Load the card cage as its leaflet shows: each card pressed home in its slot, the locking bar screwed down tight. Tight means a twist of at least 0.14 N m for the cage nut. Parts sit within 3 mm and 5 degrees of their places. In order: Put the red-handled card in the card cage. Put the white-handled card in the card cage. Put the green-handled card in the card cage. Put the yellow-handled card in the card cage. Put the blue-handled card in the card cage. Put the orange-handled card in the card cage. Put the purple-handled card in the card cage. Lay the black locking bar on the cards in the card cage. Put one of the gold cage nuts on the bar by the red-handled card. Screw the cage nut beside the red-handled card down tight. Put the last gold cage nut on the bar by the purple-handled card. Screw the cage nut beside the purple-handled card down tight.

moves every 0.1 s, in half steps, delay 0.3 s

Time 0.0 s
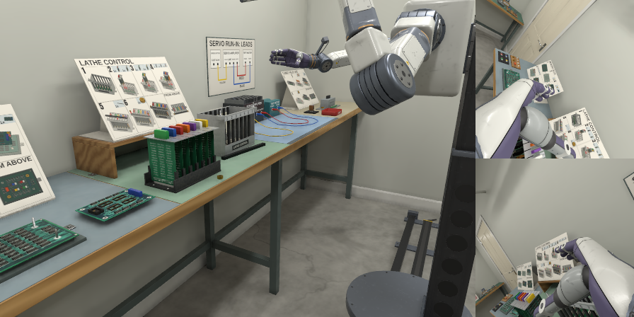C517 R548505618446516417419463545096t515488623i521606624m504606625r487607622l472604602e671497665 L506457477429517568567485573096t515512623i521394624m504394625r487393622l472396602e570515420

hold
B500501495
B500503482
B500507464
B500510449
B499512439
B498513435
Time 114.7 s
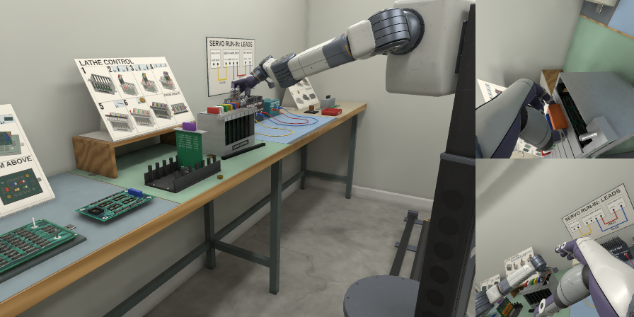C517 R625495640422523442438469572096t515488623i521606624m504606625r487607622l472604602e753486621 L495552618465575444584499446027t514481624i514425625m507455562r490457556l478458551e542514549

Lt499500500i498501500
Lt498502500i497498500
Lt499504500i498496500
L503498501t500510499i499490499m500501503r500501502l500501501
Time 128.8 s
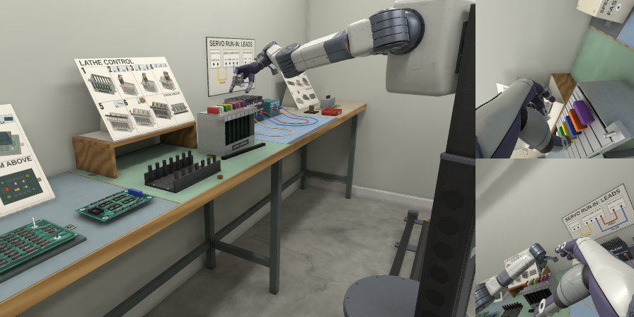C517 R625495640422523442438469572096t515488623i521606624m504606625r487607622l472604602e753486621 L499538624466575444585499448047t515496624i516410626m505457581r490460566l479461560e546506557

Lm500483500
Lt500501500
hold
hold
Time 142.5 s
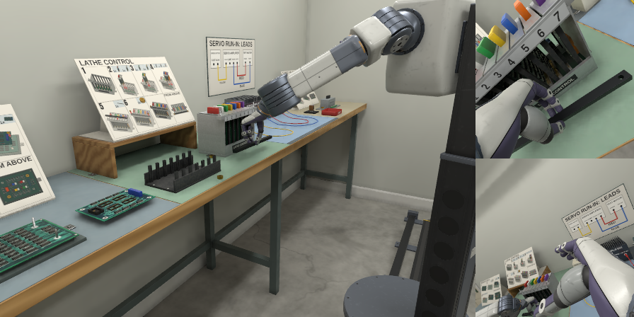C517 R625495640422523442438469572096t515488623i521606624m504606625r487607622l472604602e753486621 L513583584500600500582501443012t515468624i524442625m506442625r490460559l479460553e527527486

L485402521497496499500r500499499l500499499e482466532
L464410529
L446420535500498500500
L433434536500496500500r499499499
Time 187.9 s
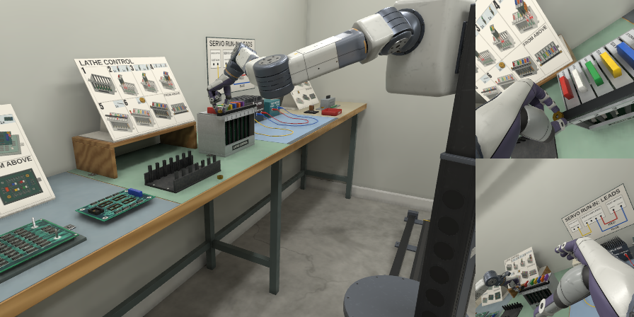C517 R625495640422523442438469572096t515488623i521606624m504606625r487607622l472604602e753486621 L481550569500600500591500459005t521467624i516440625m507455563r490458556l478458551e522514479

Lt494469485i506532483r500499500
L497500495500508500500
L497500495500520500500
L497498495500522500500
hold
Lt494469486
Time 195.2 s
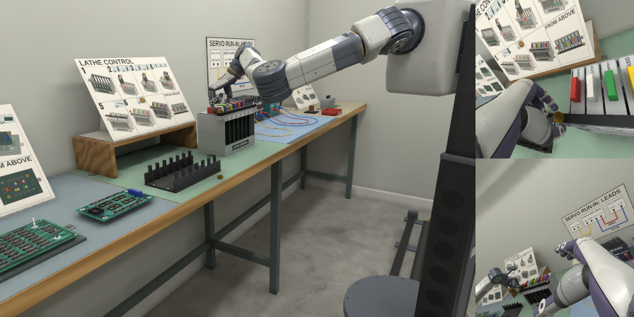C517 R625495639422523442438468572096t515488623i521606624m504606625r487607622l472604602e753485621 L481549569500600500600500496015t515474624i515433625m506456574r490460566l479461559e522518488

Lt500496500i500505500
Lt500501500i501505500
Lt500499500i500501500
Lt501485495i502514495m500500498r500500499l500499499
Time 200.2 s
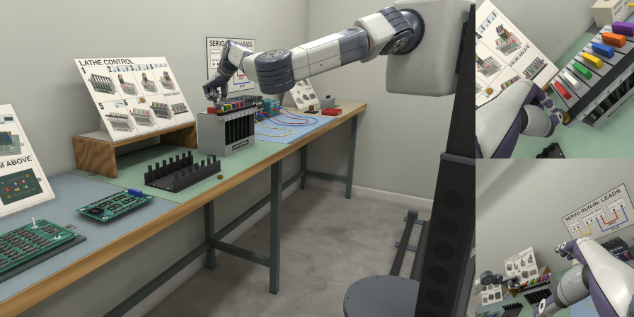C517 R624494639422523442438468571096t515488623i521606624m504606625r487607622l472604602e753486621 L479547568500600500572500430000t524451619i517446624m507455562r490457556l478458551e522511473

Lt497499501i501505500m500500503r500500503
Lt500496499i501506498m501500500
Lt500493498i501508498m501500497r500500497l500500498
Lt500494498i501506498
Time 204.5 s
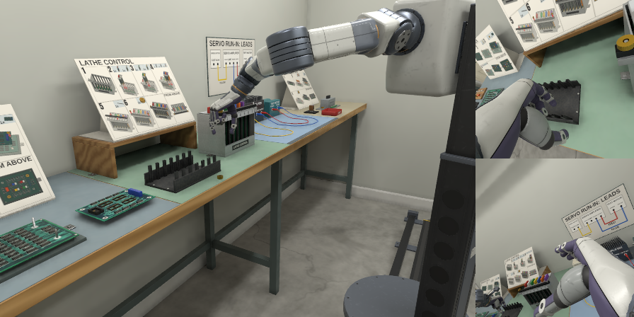C517 R625495640422523442438469572096t515488623i521606624m504606625r487607622l472604602e753486621 L485564529501600500600499508030t515484625i515422626m506456575r490460566l479461560e529498451

L495550456499462498500
L491552458500462500500
L489556462500462500500
L489556467498464501500
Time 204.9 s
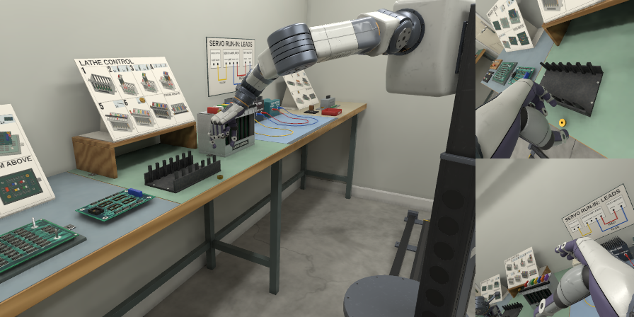C517 R625495640422523442438469572096t515488623i521606624m504606625r487607622l472604602e753486621 L485572519500600501595499532030t515484625i515422626m506456575r490460566l479461560e530498450

L491554477498472501500
L495544487500484500500
L497528495
hold
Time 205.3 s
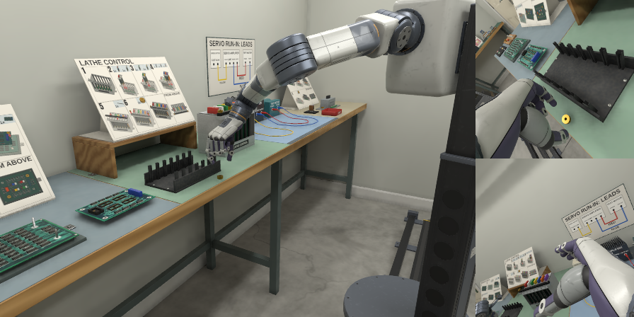C517 R625495640422523442438469572096t515488623i521606624m504606625r487607622l472604602e753486621 L483584511500600500582500558030t515484625i515422626m506456575r490460566l479461560e530506453

hold
hold
hold
L498510501t500495500i500506500
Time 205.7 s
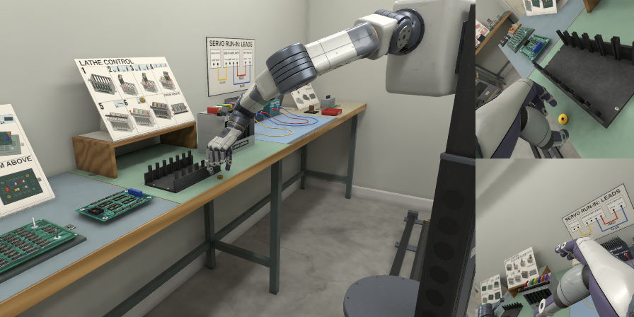C517 R625495640422523442438469572096t515488623i521606624m504606625r487607622l472604602e753486621 L482589510500600501579499561030t515484625i515422626m506456575r490460566l479461560e530509453

L498520501498500501500
L500526500t500494500i500506500
L500524500t500495500i500506500
L500516500t500495500i500506500
Lt500495500i500507500
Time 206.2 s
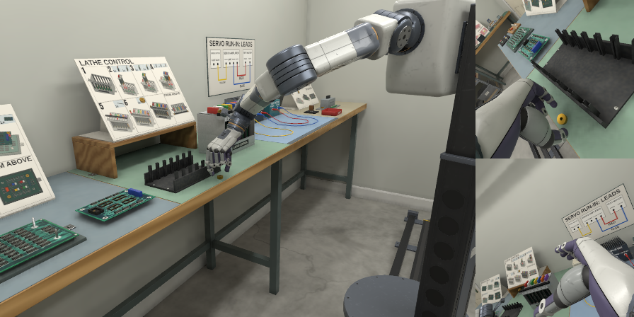C517 R625495640422523442438469572096t515488623i521606624m504606625r487607622l472604602e753486621 L482591510500600500579500561025t515481625i515426626m506456575r490460566l479461560e530510454

L502502499t500495500i500507500
Lt500494499i500508499e497494502
Lt500494499i500508499
Lt500495500i501508500
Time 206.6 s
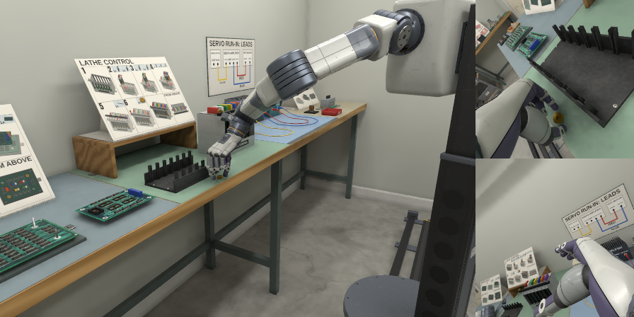C517 R625495640422523442438469572096t515488623i521606624m504606625r487607622l472604602e753486621 L482594510500600500579500561016t515475625i516432626m506456574r490460566l479461560e530512455

Lt500501500i500502499
Lt500497499i501506498m500500499l500500499
Lt501491497i502510496m500500497r500500497l500500498
Lt501488496i502511496l501500497
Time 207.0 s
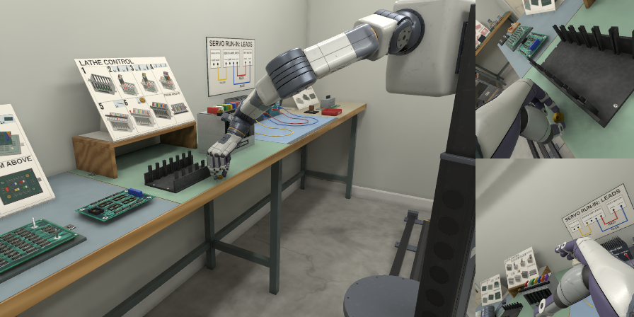C517 R625495640422523442438469572096t515488623i521606624m504606625r487607622l472604602e753486621 L482594510499600500579501561008t515470624i515438626m506456575r490460566l479461560e530511455

Lt501489497m500500497r500500497
Lt501489497i501511497m500500497r500500497l501500497
Lm500500497
L500500500m500500497r500500497l500500498
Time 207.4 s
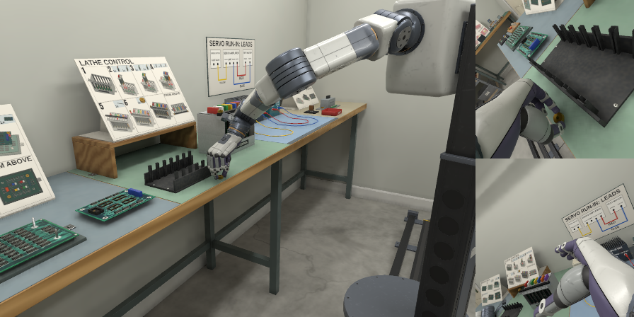C517 R625495640422523442438469572096t515488623i521606624m504606625r487607622l472604602e753486621 L482594510500600500579500561007t515469624i516440625m506456572r490460563l479461557e530511455

L500494500m500500497r500500497l500500498
L500484500
L502470508m500500497r499499498l500499498
L510456517500502500500
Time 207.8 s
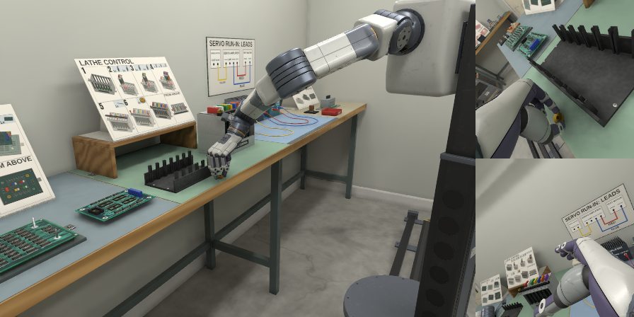C517 R625495640422523442438469572096t515488623i521606624m504606625r487607622l472604602e753486621 L482594510500600500579500561007t515469624i516440626m506456569r491460560l479461554e530511455

L524440539500506500500i502511496m500500497r499499498
L534428561500510500500m500500497r500499499l500499499
L541428576499512498500
L539430584499512498500
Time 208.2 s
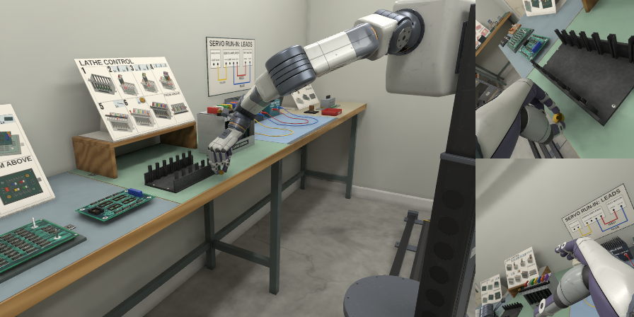C517 R625495640422523442438469572096t515488623i521606624m504606625r487607622l472604602e753486621 L483589512500600500579500561007t515469624i516440626m506456566r490459558l479460552e530509454

L536436591500512500500m500499499r500499499l500499499
L533442594500512500500
L531448598500512500500
L527454603500512500500e486534590
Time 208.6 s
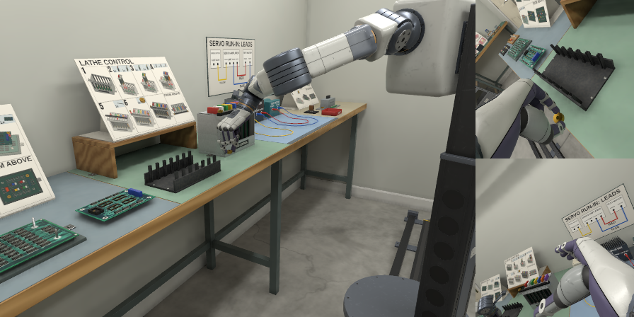C517 R625495640422523442438469572096t515488623i521606624m504606625r487607622l472604602e753486621 L491575525500600500584500555007t515470624i516440625m506456563r490459557l478459552e528512459

L524458607500512500500e487526599
L524460607500512500500e483506601
L524462607500512500500e480480598
L523460605500512500500e479458597
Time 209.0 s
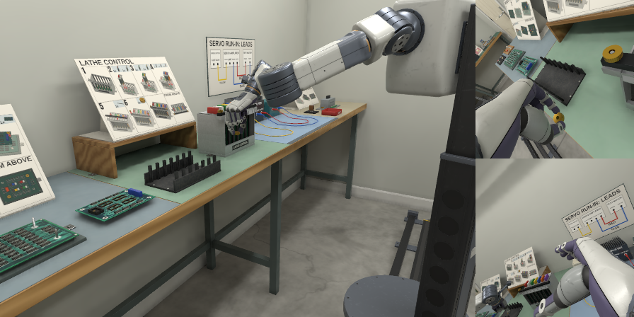C517 R625495639422523442438468572096t515488623i521606624m504606625r487607622l472604602e753486621 L497563548500600500589500547007t515470624i516440625m506455562r490458556l478458551e525521480

L523460605500510500500e484454598
L524460607502512499500e492458600
L525460608502512499500e502466601
L525460608502512499500e507460598
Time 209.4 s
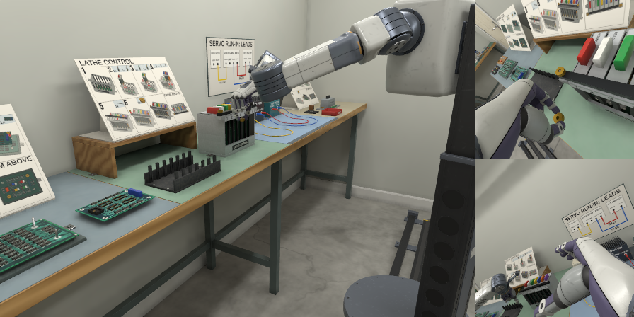C517 R624495640422523442438468572096t515488623i521606624m504606625r487607622l472604602e753486621 L502556567500600499592500540007t515470624i516440625m506455562r490458556l478458551e522517495

L524460607500512500500e511444596
L524460607501512502500e514428594
L524460607501512502500e523432593
L523464605500512500500e535454593
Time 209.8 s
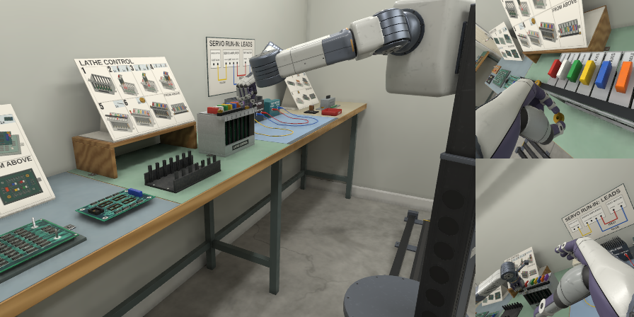C517 R624495640422523442438469572096t515488623i521606624m504606625r487607622l472604602e753486621 L507548588500600499595500533007t515470624i516440625m506455562r490458556l478458551e521509515

L523482601502512499500e542480586
L521506590502514499500e543498572
L513530560501512502500e531508549
L505540527501508502500
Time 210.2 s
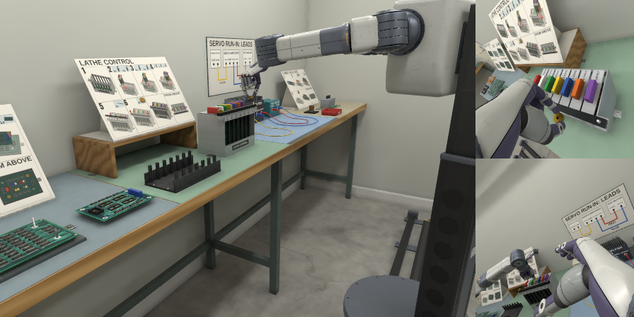C517 R625495640422523442438469572096t515488623i521606624m504606625r487607622l472604602e753486621 L511540610500600499597500525007t515470624i516440625m506455562r490458556l478458551e526497534

L500532504
hold
hold
hold
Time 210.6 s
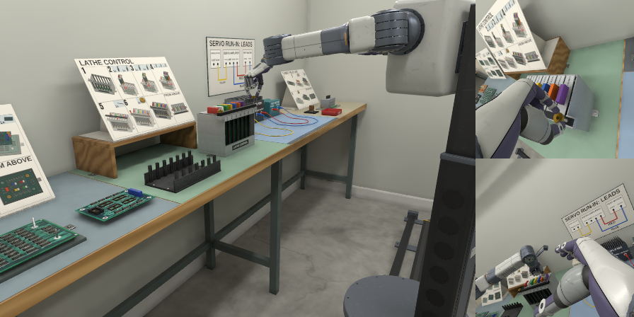C517 R625495640422523442438469572096t515488623i521606624m504606625r487607622l472604602e753486621 L514544623500600499599500517007t515470624i516440625m506455562r490458556l478458551e533497545

hold
L499506498
L498510497
L498512497
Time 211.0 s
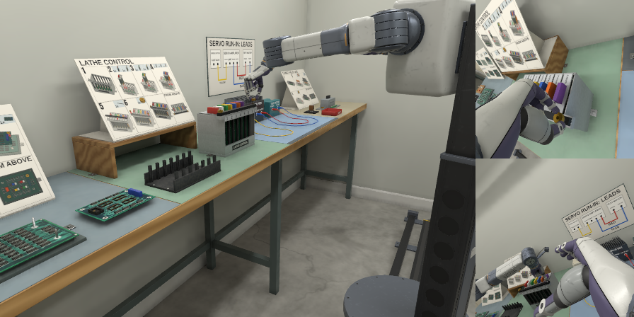C517 R625495639422523442438469572096t515488623i521606624m504606625r487607622l472604602e753486621 L514545623500600500599500517007t515470624i516440625m506455562r490458556l478458551e533498544

L500512500
L500512500
L501510502502506499500
L500506500502538499500
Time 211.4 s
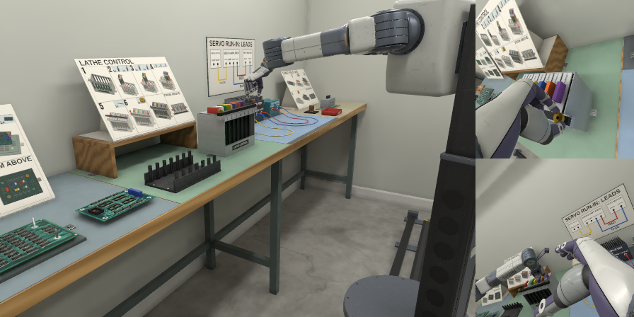C517 R624495640422523442438469572096t515488623i521606624m504606625r487607622l472604602e753486621 L514547622500600500599500517007t515470624i516440625m506455562r490458556l478458551e532500544

L498502501500574500500
L498502501500594500500e455490424
L498502501500600500500
L499502503500600500500
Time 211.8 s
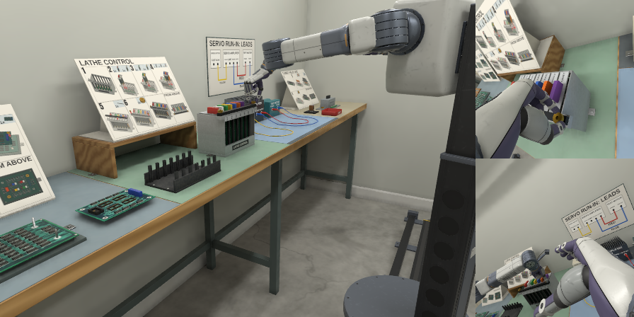C517 R625495640422523442438469572096t515488623i521606624m504606625r487607622l472604602e753486621 L514549623500600500600500507007t515469624i516440625m506455562r490458556l478458551e531500541

L499502503500602500500
L499502503500600500500
L498502501502594499500e486498457
L498500501502562499500
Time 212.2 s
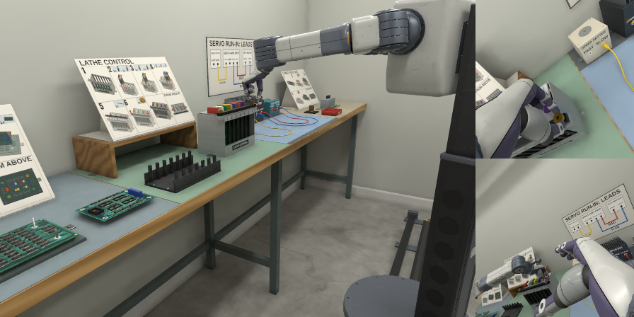C517 R625495639422523442438468572096t515488623i521606624m504606625r487607622l472604602e753486621 L514549623500600499582500443008t516470624i516440625m506455562r490458556l478458551e523499526

hold
hold
hold
hold
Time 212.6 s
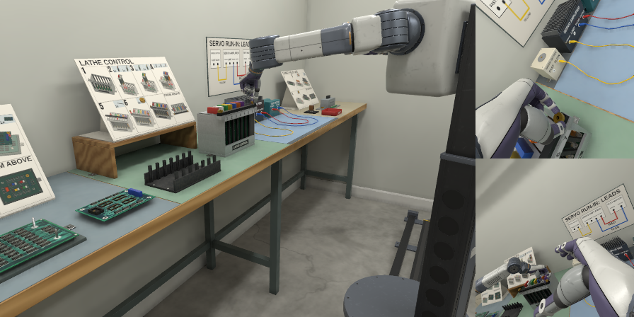C517 R625495639422523442438468572096t515488623i521606624m504606625r487607622l472604602e753486621 L514549623500600500536500407008t516470624i516441625m506455562r490458556l478458551e520499518

Lt500494499i501505499
Lt500501500i500501500
Lt500502500i500498500
Lt500504500i500496500
Lt499510500i499487500m500500502r500501502l500501501
Lt499516500i499482500m500503504r500503503l501503503
Lt499511500m500502508r500501506l500501504
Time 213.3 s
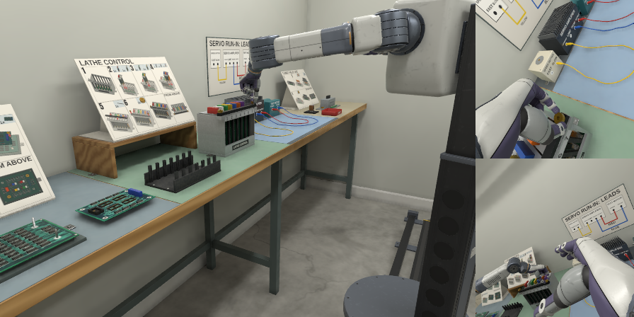C517 R625495640422523442438468572096t515488623i521606624m504606625r487607622l472604602e753486621 L514549623500600500534500406010t517472624i516440625m506455562r490458556l478458551e520499517

Lm500500506l500501503
Lm500500506r500501503l500499504
Lm500500505r500500502l501501504
Lr500500502l501501504
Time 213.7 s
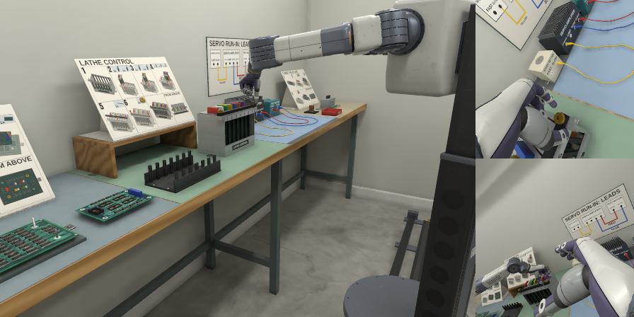C517 R625495640422523442438469572096t515488623i521606624m504606625r487607622l472604602e753486621 L514549623500600500534500406032t515486624i515422625m506457568r490460560l478460554e520499517

Lt500499500r500500502
L500500500500480500500r500500502
L502500499500446500500r500500502
L503500498500418500500
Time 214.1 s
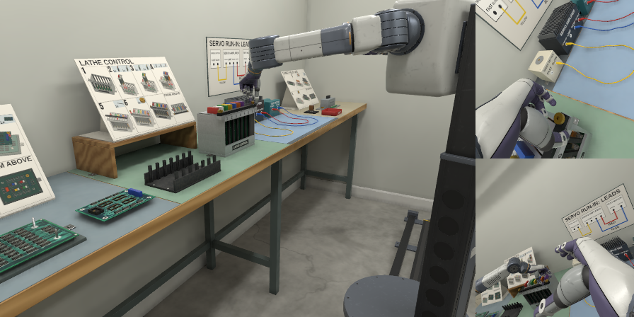C517 R625495640422523442438469572096t515488623i521606624m504606625r487607622l472604602e753486621 L514549623500600500534500406033t515486624i515421625m506457574r490460563l479461558e520499517

L502498499500406500500e515496549
L502500499502422503500
L502502499505458509500
L504508495509486515500
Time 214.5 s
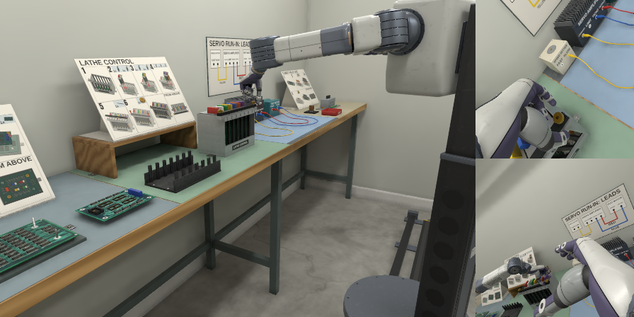C517 R625495639422523442438469572096t515488623i521606624m504606625r487607622l472604602e753486621 L514549623501600500568500426032t515486624i515421625m506457574r490460566l479461559e522499523

L506510494513498522500
L508512493517500529500
L509512495518502531500
L510516497518502531500
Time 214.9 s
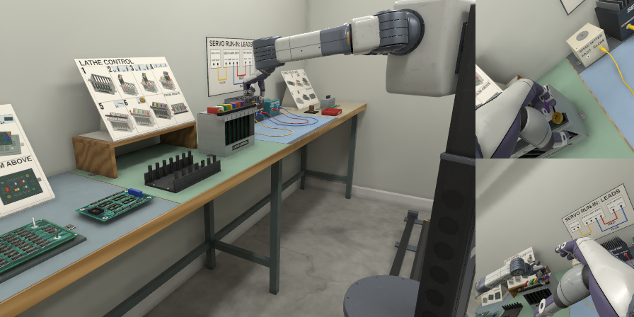C517 R625495640422523442438469572096t515488623i521606624m504606625r487607622l472604602e753486621 L515549623493600505585509448032t515486624i515421625m506457574r490460566l479461559e522500525

L509516495518500531500
L509516495520500530500e504522495
L508514493520500530500e504516500
L509512495515500526500e505518501
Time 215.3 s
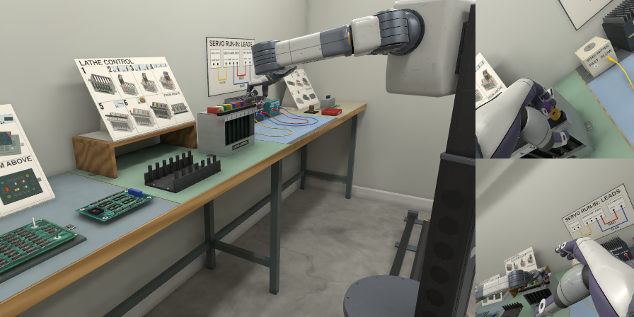C517 R625495640422523442438468572096t515488623i521606624m504606625r487607622l472604602e753486621 L515551622475595516581530449032t515486624i515421625m506457574r490460566l479461559e522504522

L508510498511500519500
L507506496507500512500
L511506491
L515504494501500502500
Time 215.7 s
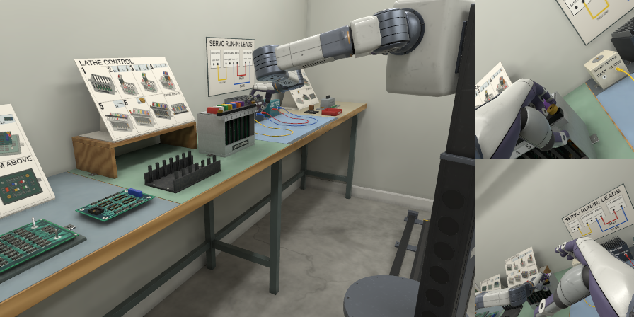C517 R625495639422523442438469572096t515488623i521606624m504606625r487607622l472604602e753486621 L517554621456586528572552454032t515486624i515421625m506457574r490460566l479461559e523508522

L516502500
L516500504i500504500
L519498505i501506500
L522498501i501508500
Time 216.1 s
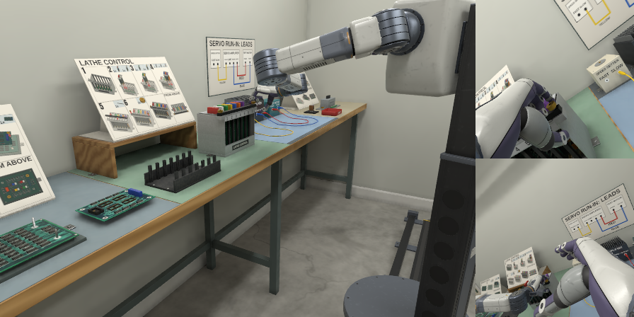C517 R624495640422523442438469572096t515488623i521606624m504606625r487607622l472604602e753486621 L518555621452582530569557456034t515486624i515416625m506457574r490460566l479461559e524510522

L521496497i501509500
L517496490i500510500
L511494484i499509499
L505496481
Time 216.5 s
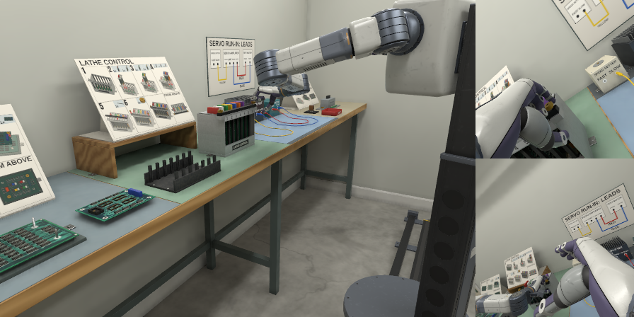C517 R624495640422523442438469572096t515488623i521606624m504606625r487607622l472604602e753486621 L521555622452582530570557456035t515485624i516415625m506457574r490460566l479461559e524511523

L498496478
L493498476i498502500
L488500479i498499500e492492484
L486500488i498497500e493490488
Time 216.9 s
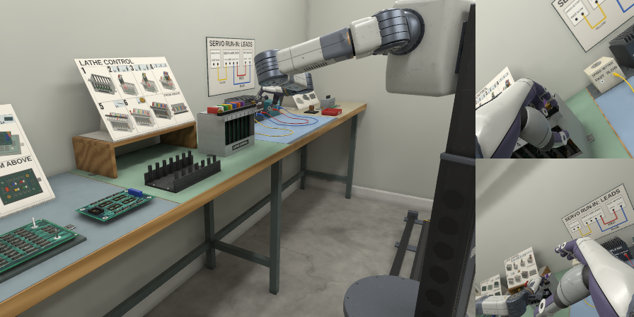C517 R625495640422523442438469572096t515488623i521606624m504606625r487607622l472604602e753486621 L524554620452582531569557456030t515485624i517424625m506457574r490460566l479461559e524511522

L482502497i498495500
L481504504i499494501
L480506510i499492501
L484506516i500491501
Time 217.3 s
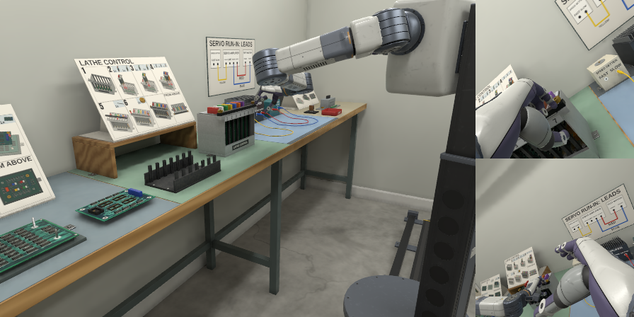C517 R625495639422523442438469572096t515488623i521606624m504606625r487607622l472604602e753486621 L522553616452582531569557456028t515485624i515428624m506457574r490460566l479461559e523510519

L489506521i500491501
L497506523i501491501
L504504523i502494500
L510502520i502499500
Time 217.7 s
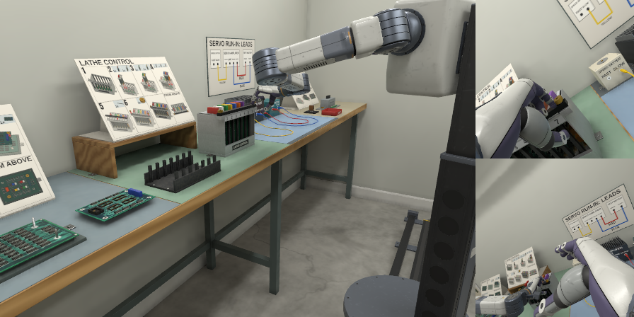C517 R625494639422523442438468572096t515488623i521606624m504606625r487607622l472604602e753486621 L519554616451582530570557457029t515485624i514425625m506457574r490460566l479461559e523510519

L514502515i502502500
L511502510i502505500
Li501506500
Li501507500
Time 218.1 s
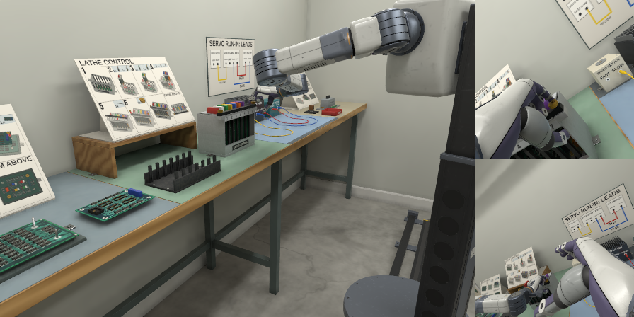C517 R625495640422523442438469572096t515488623i521606624m504606625r487607622l472604602e753486621 L518555620451582530570557457035t515485624i514414625m506457574r490460566l479461559e524510521

Li500508500
Li500508500
Li500509500
Li500510499
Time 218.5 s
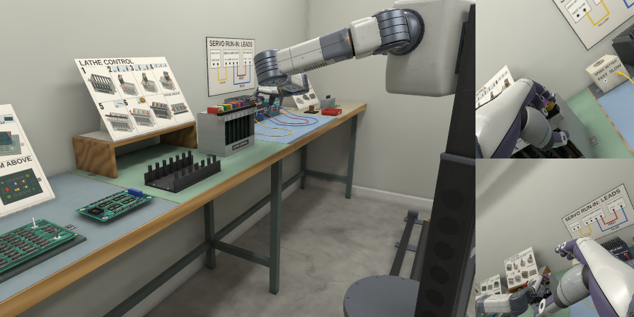C517 R624495640422523442438469572096t515488623i521606624m504606625r487607622l472604602e753486621 L519555621452582530570557456035t515485624i516415625m506457574r490460566l479461559e524511523

hold
Li500510499
Li500510500
hold
